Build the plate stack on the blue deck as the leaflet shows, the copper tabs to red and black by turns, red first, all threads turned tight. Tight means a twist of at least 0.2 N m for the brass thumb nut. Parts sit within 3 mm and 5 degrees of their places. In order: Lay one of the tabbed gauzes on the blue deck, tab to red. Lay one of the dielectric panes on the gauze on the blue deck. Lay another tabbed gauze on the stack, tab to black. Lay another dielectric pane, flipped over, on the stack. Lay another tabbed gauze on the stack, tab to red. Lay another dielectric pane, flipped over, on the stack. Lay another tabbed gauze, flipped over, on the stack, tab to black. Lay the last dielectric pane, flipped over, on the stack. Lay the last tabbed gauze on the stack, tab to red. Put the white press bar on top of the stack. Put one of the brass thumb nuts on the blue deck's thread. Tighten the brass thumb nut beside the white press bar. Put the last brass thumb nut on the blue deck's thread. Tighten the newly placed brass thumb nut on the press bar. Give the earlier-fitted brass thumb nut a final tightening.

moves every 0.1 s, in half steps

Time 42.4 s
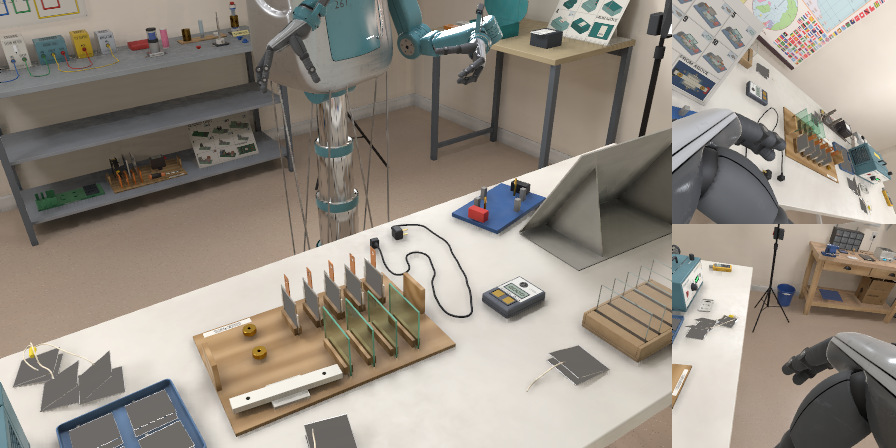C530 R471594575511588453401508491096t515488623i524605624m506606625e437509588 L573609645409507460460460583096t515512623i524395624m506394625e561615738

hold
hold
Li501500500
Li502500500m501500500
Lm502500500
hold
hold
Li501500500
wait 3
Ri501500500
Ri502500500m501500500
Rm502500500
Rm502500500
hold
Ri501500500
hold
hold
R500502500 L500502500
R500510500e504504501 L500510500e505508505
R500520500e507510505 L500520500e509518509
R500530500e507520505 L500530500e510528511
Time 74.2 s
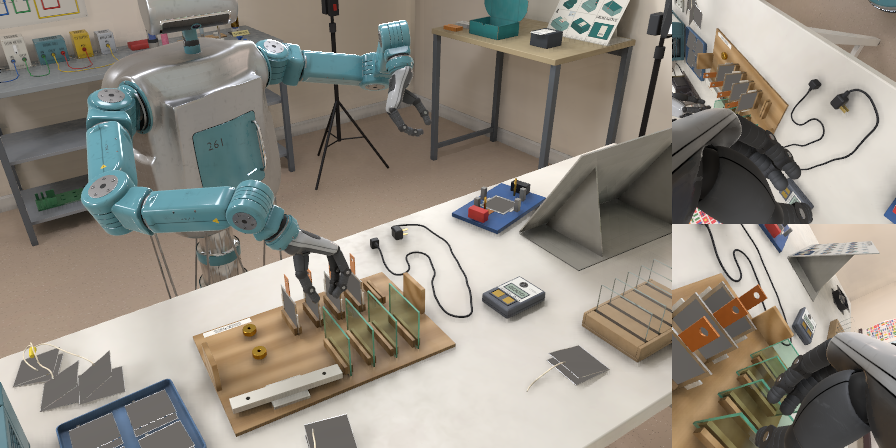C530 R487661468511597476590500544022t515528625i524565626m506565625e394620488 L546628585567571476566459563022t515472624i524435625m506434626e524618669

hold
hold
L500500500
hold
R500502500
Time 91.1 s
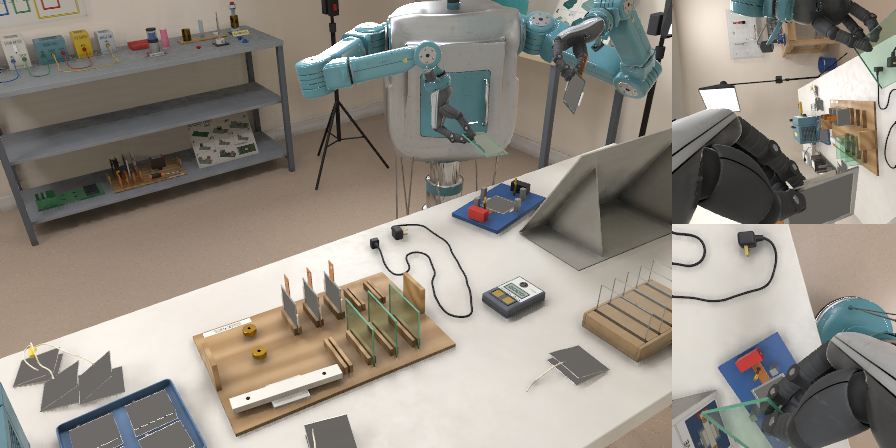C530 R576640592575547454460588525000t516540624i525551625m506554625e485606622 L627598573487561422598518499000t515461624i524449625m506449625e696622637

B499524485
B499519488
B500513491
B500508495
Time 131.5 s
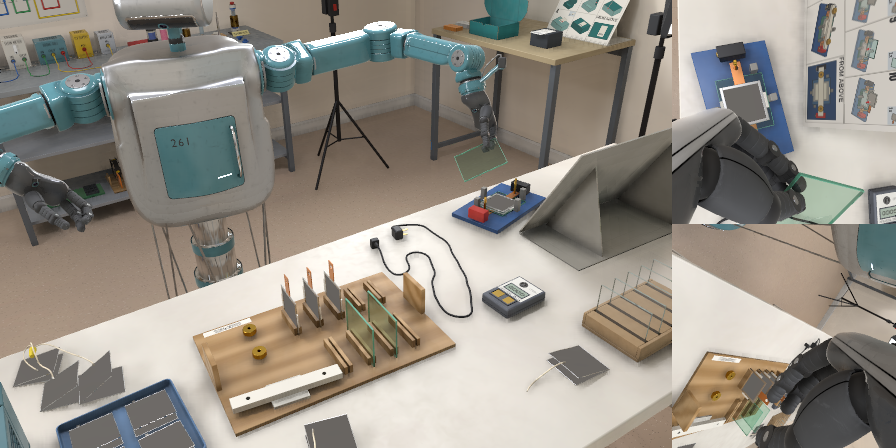C530 R374627484566543439546542579022t515529625i524565625m506566625e287608545 L585641579490543410463415463000t514461624i523449625m506448625e528596664

L522540541498464516500
L521542543498464516500
L521542545500466516500
L519542546500466516500
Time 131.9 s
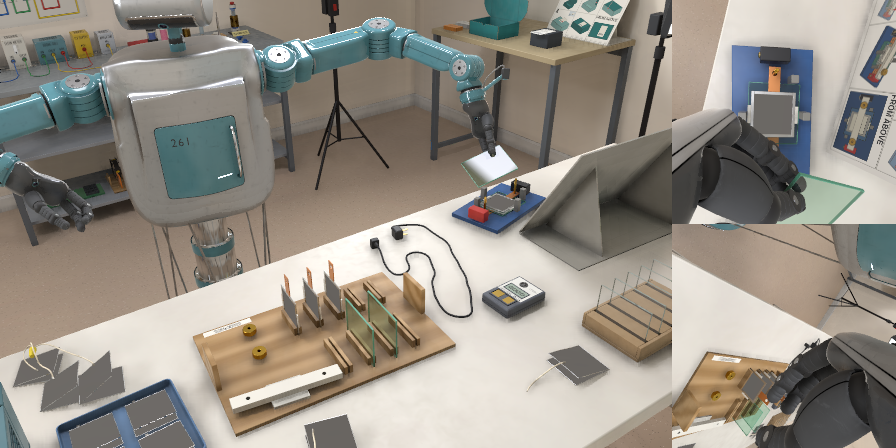C530 R374627484566543439546542579022t515529625i524565625m506566625e287608545 L591650589509543410485411456000t514461624i523449625m506448625e527595666

L519544546500464516500
L517544548500464516500
L516546550500464516500t503483494i498509496m500509495
L516546550500464514500
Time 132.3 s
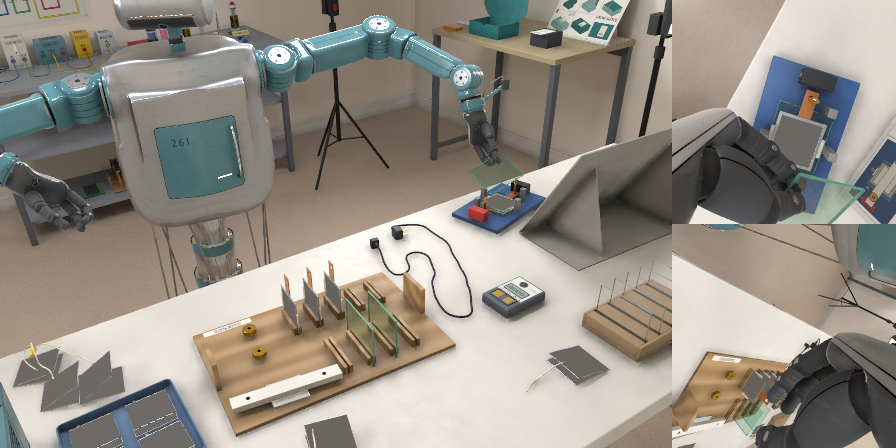C530 R374627484566543439546542579022t515529625i524565625m506566625e287608545 L595660599527545415507411455000t515461624i523449625m507448625e526594667

L514542549500468512500
L510536541500472510500
L507526529499480508500
L505516517501488504500
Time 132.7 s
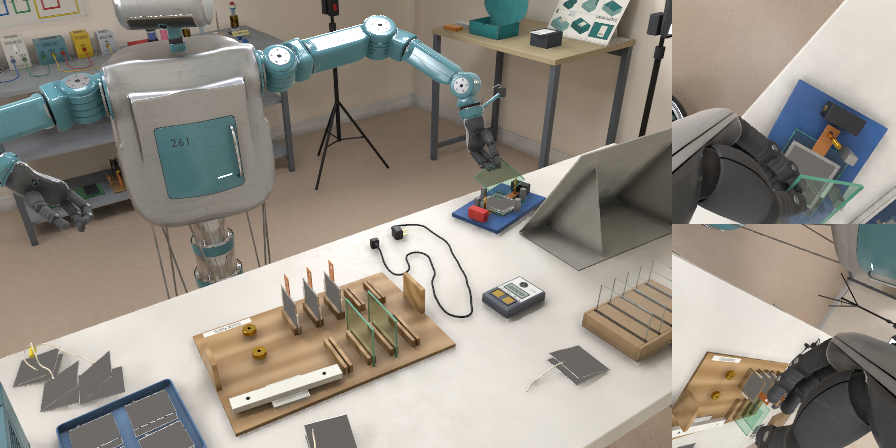C530 R374627484566543439546542579022t515529625i524565625m506566625e287608545 L598667607539547421521412459000t515462624i523450625m508449625e526595667

hold
L500502502
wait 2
L500504500498498502500
L500510500497498505500
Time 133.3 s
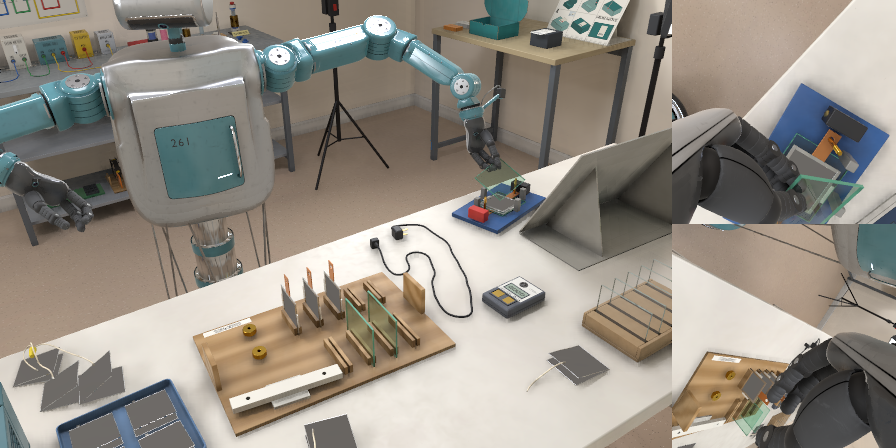C530 R374627484566543439546542579022t515529625i524565625m506566625e287608545 L598667608540547421523412459000t515462624i523450625m508449625e526595667

L502518500497498507500
L504522499497498507500t503481493i498508497
L502524500499498504500
L500524502
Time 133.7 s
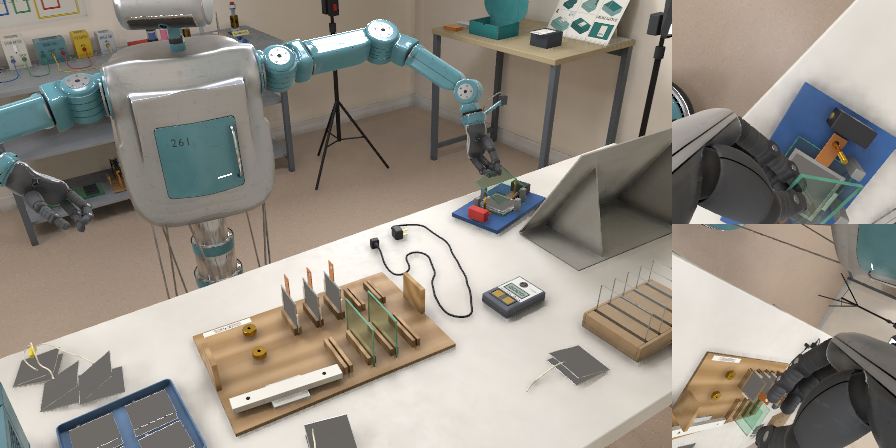C530 R374627484566543439546542579022t515529625i524565625m506566625e287608545 L599672608539547421527412461000t515461624i523449625m508448625e527597665

L500524502500500502500
L500524500502500502500
L500522498504500501500
L500522500507500503500
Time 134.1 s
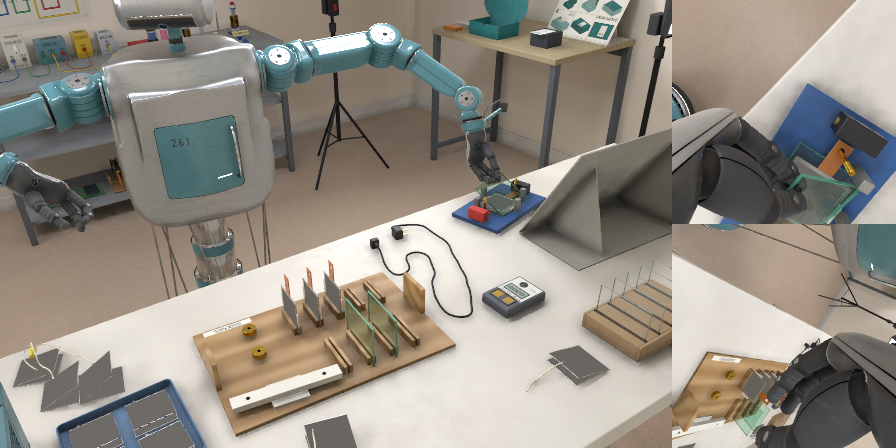C530 R374627484566543439546542579022t515529625i524565625m506566625e287608545 L599677608539548422528413460000t515461624i523449625m508448625e528599663

L500520500507500505500
L500520500509500505500
L500520500511500504500
L500518498511500506500
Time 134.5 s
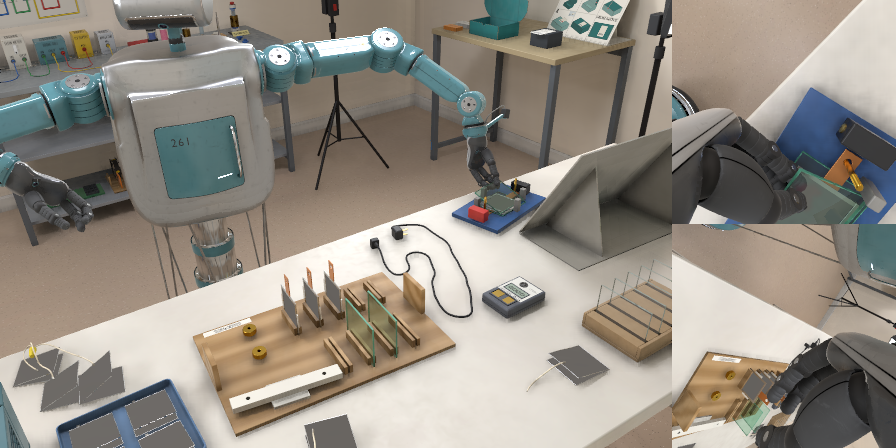C530 R374627484566543439546542579022t515529625i524565625m506566625e287608545 L599682608537555425531417454000t515461624i524448626m508448625e530602659

L502512500509500505500
L502510500507500503500t502487495i498507497m498507496
L502504498506500501500t501496499i499503499m499503499
L499502496507500503500t500501500i500499500m500500499
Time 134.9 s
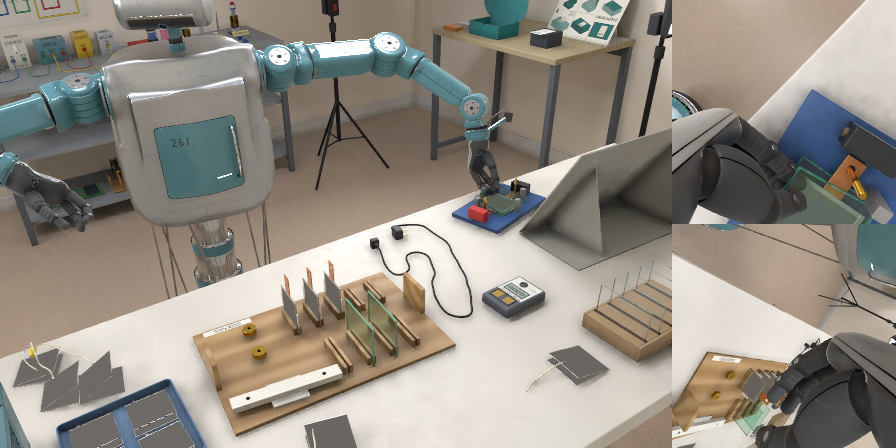C530 R374627484566543439546542579022t515529625i524565625m506566625e287608545 L599684608535560428533420449000t515461624i524447626m507447626e531604657

L503498493509500505500t500502500m501499500
L505496493511500504500t500502500i500499500m500499499
L505496493511500506500t500502500i500498500m500498500
L503496495511500506500t500505500i501491501m500494499
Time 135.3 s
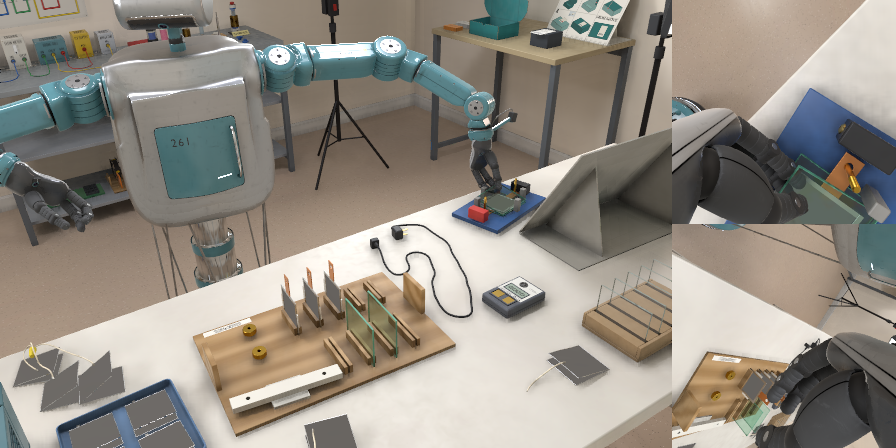C530 R374627484566543439546542579022t515529625i524565625m506566625e287608545 L599684607533565432535424445003t515464624i524446626m508445626e532606653

L500500500t500508500i500492499m500491499
L497500509504498501500t500505500m500492499
L492498515t500501500m499494500
L490496516500500500500t500501500i500497500m498497500
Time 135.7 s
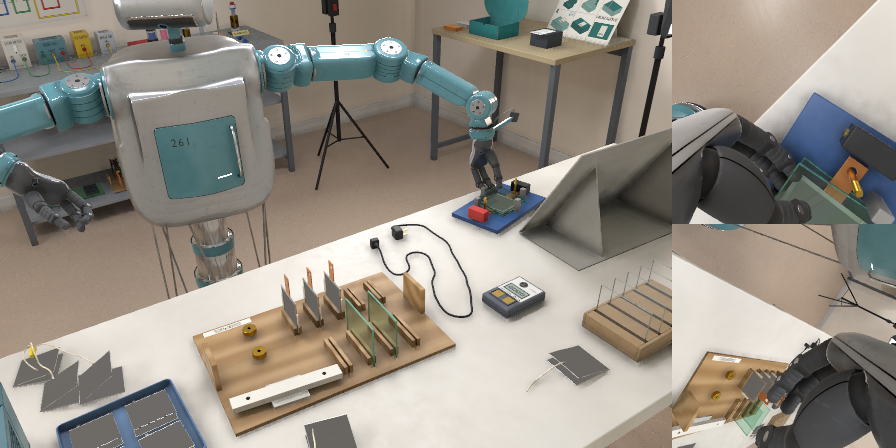C530 R374627484566543439546542579022t515529625i524565625m506566625e287608545 L599683608532569436537428441018t515470624i524438625m508436625e532606653

L492490515496500499500t500502500i500497500
L494480513493500497500
L494468513493500495500
L494460511491500495500
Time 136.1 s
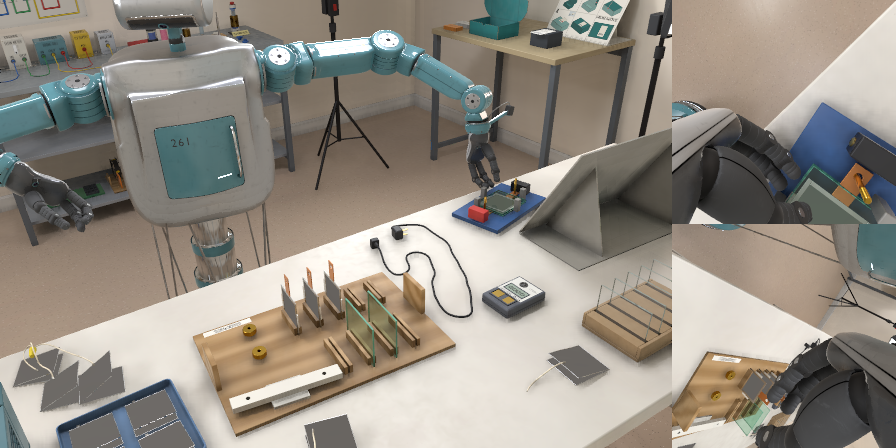C530 R374627484566543439546542579022t515529625i524565625m506566625e287608545 L598680611533567433536426444022t515471624i524435625m506434625e530602659

L495452509491500497500
L497448509493502497500
L497456507
L499470504498500498500
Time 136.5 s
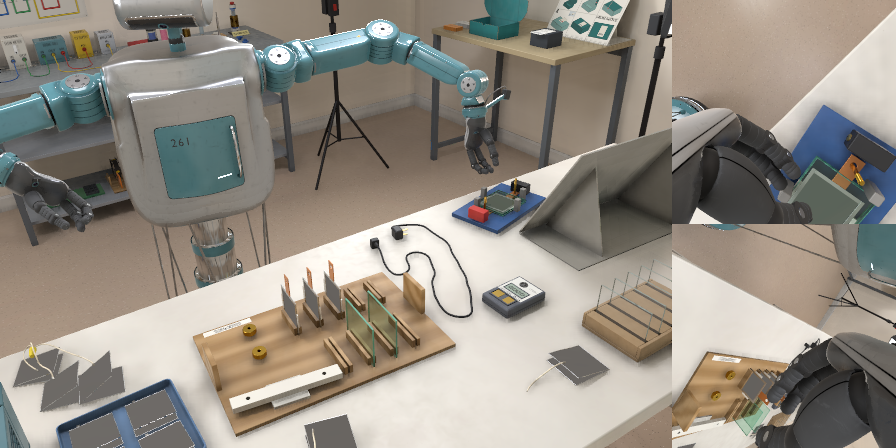C530 R374627484566543439546542579022t515529625i524565625m506566625e287608545 L597670613535562430534422447022t515472624i524435625m506434625e527597665

L500486500
hold
L500500500
hold
hold
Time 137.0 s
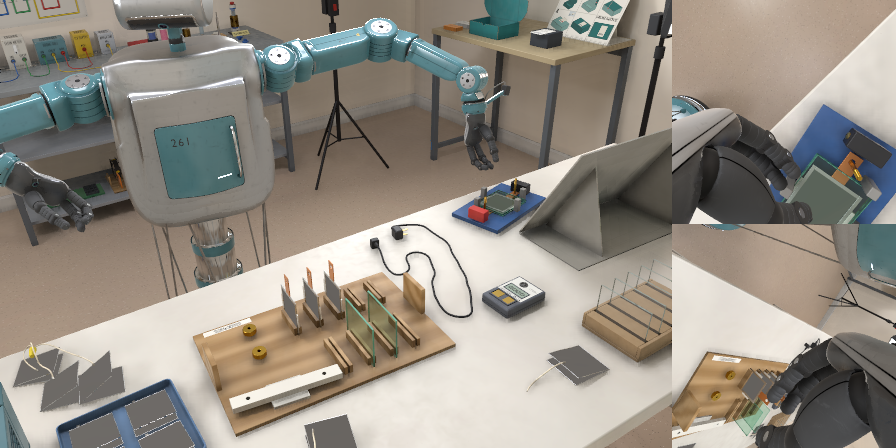C530 R374627484566543439546542579022t515529625i524565625m506566625e287608545 L597667613535562430534421448022t515472624i524435625m506434625e527596665

L498500498500504500500
L495500495500510498500
L490500487502518498500
L483500484503524495500e499504504
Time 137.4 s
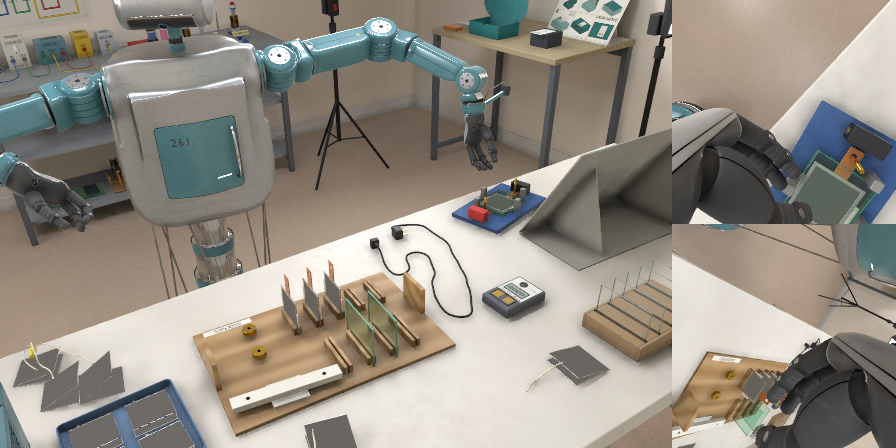C530 R374627484566543439546542579022t515529625i524565625m506566625e287608545 L595667612531562428529421445022t515472624i524435625m506434625e527596665

L479500479503530493500e497504507
L478500477503536491500
L478500477505538493500
L478500475505538493500
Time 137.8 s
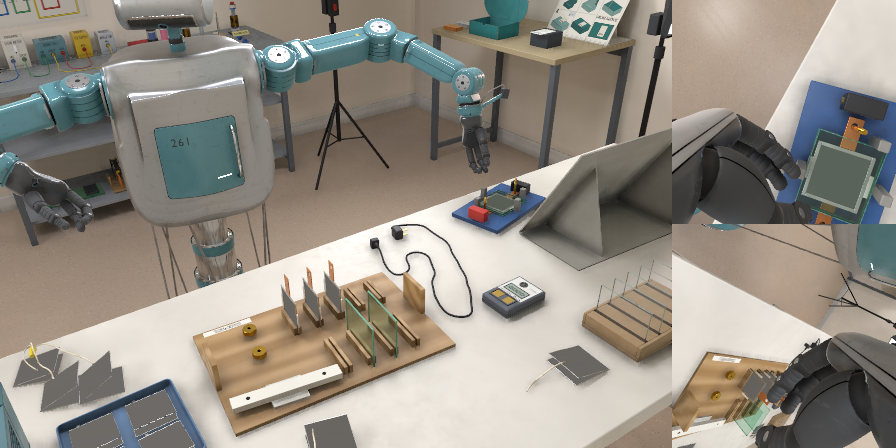C530 R374627484566543439546542579022t515529625i524565625m506566625e287608545 L590667607515563423510422438022t515472624i524435625m506434625e527596666

L476500475503538491500
L476500475503538491500
L476500475503536491500
L476500473501536494500
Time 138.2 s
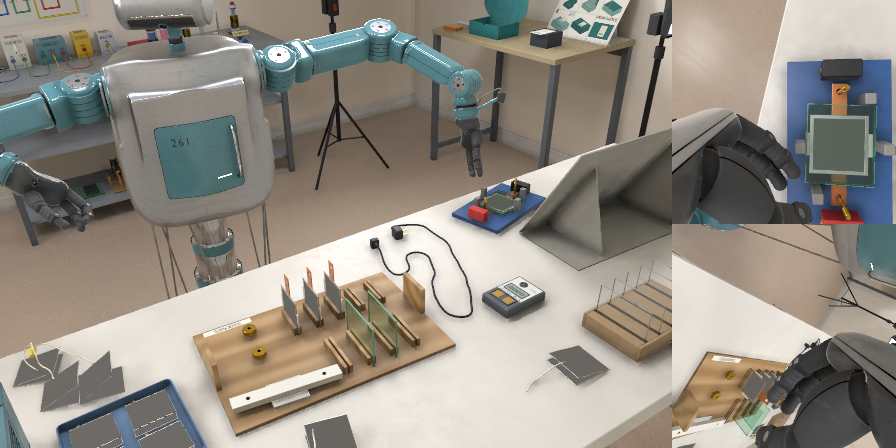C530 R374627484566543439546542579022t515529625i524565625m506566625e287608545 L584667602498564423487424437022t515472624i524435625m506434625e527596666

L478500475501538494500
L476500475501538492500
L476498475501536492500
L478498473501536492500
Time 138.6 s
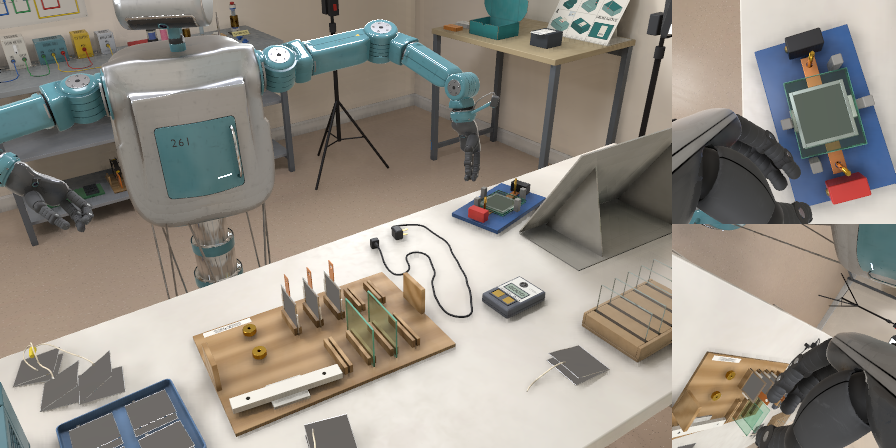C530 R374627484566543439546542579022t515529625i524565625m506566625e287608545 L578667597480565427466425443022t515472624i524435625m506434625e527597665

L478500473501538492500
L476500473501538492500
L476500473501538492500
L475500471501536492500
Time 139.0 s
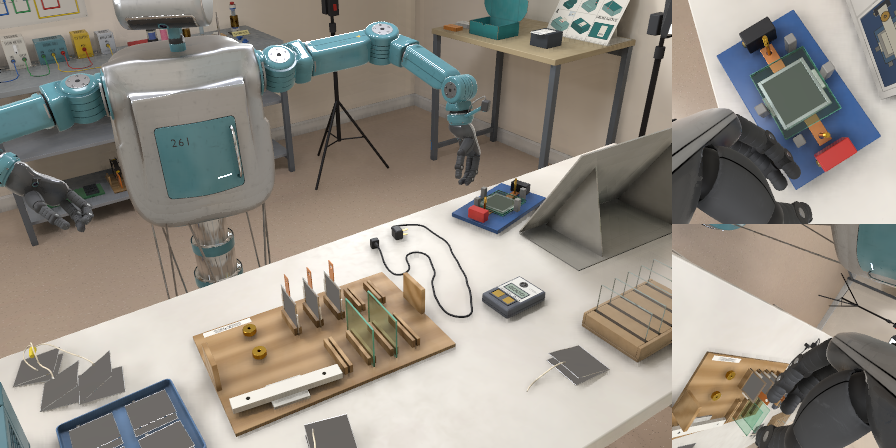C530 R374627484566543439546542579022t515529625i524565625m506566625e287608545 L572667591465568435447429454022t515472624i524435625m506434625e528598663

L475498471498536490500
L475498471498538490500
L476500473499538492500
L473500472499536492500
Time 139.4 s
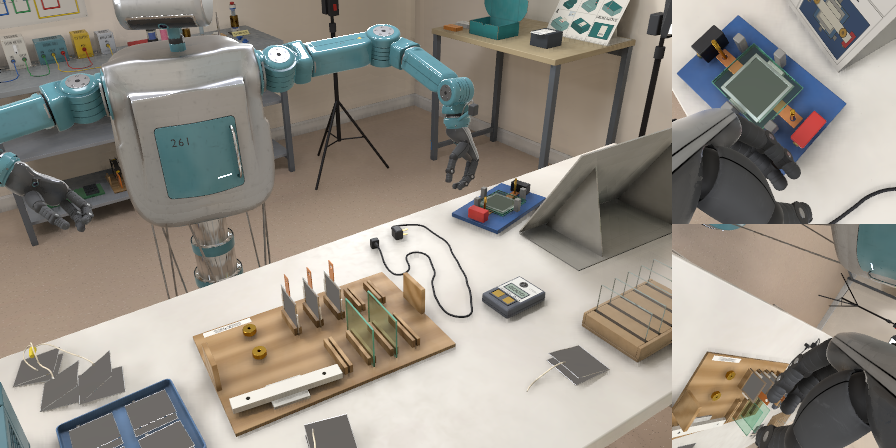C530 R374627484566543439546542579022t515529625i524565625m506566625e287608545 L567667586454570445433432470022t515472624i524435625m506434625e529599661

L473500472498536490500
L473498472498536490500
L473498472498536490500
L475500471498538490500
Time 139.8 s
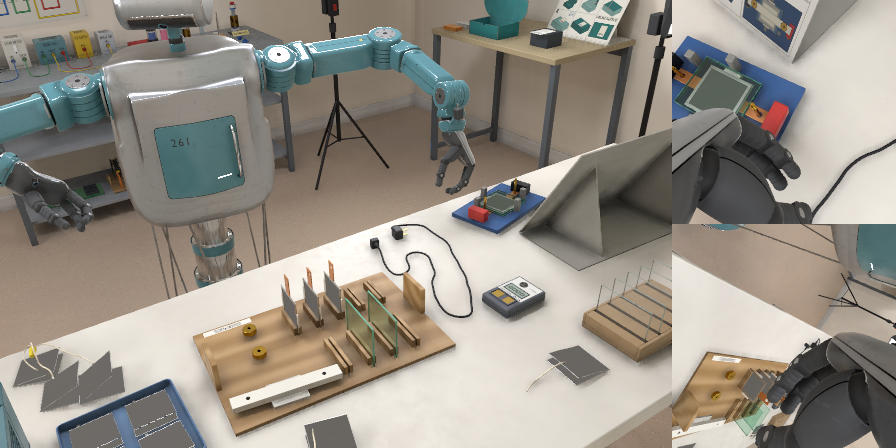C530 R374627484566543439546542579022t515529625i524565625m506566625e287608545 L560667580445573460422438492022t515472624i524435625m506434625e530600659

L473500472497538490500
L473500472497536490500
L473498472497536490500
L471498470497536490500
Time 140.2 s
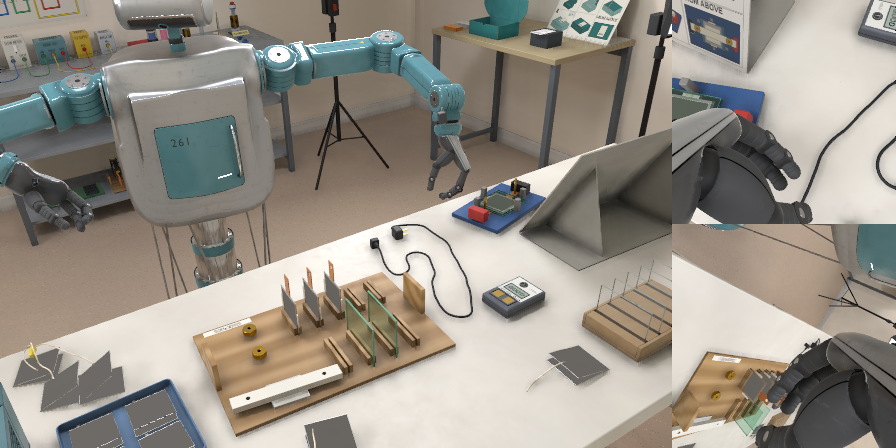C530 R374627484566543439546542579022t515529625i524565625m506566625e287608545 L555667575442576472419443513022t515472624i524435625m506434625e531602656

L471500470496536488500
L473500472496536488500
L471498472494536489500
L471498472494536489500
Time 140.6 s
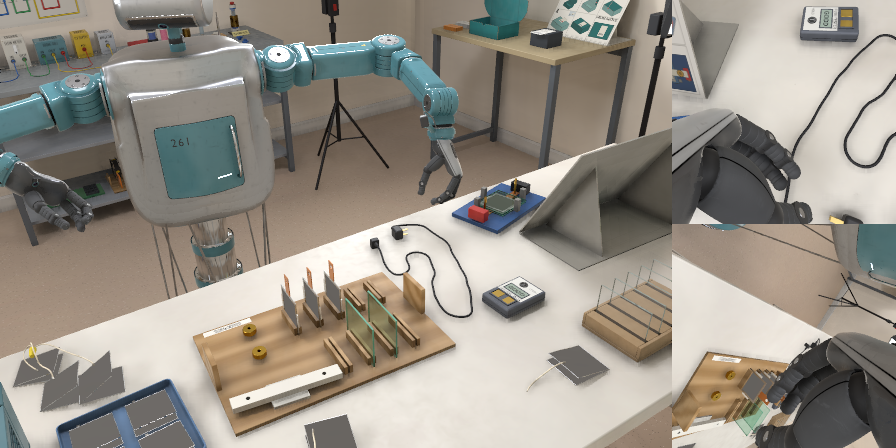C530 R374627484566543439546542579022t515529625i524565625m506566625e287608545 L548667569443581487422452540022t515472624i524435625m506434625e532604653

L469498470494536489500
L469500470494536489500
L471500472494536489500
L471498472494534487500
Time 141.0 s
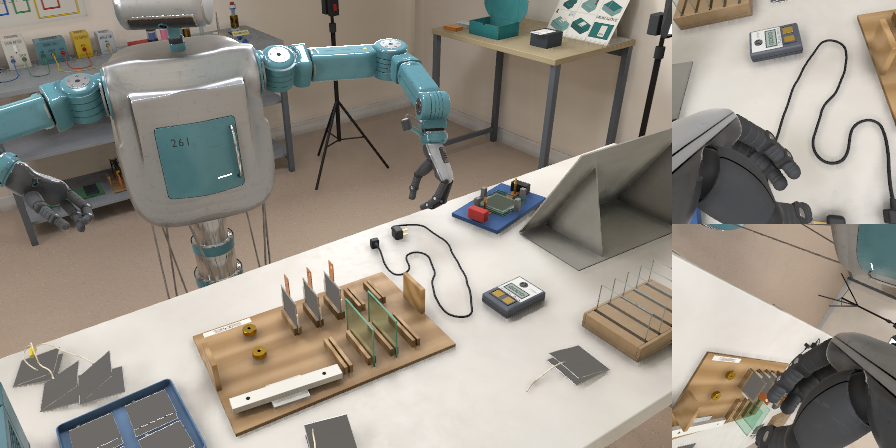C530 R374627484566543439546542579022t515529625i524565625m506566625e287608545 L543667564448585497430459559022t515472624i524435625m506434625e533606650

L469498472494534487500
L467500471492536487500
L469500470492536487500
L469500472492534487500
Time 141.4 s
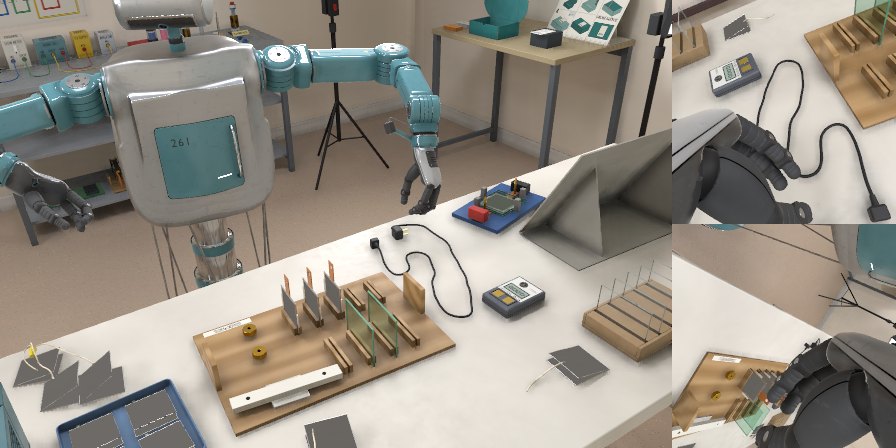C530 R374627484566543439546542579022t515529625i524565625m506566625e287608545 L536667558458591506447470580022t515472624i524435625m506434625e533608646

L467498473492534487500
L467498473492534487500e503502481
L467498473490534485500
L469498472490534485500
